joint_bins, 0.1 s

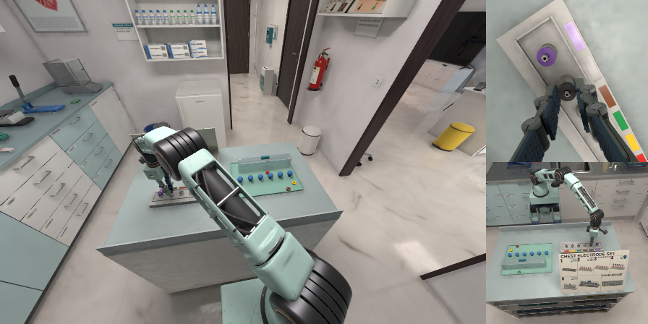R joints -39 62 -2 57 2 62 -36, 547 405 929, 0 0 -100, 96 -29 0, 22. Torso joints 429. Base. Camera 2 122 1571, 72 -11 -68, -16 -99 0

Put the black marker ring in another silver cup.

128 128 128 129 128 127 128 26 128 128 128 128
